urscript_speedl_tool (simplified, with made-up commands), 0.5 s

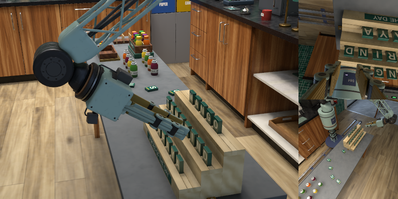R 58 428 840, 80 56 20, -23 -1 97, 40. Camera 642, -1 39 92, 100 2 0

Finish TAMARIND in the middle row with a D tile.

halt
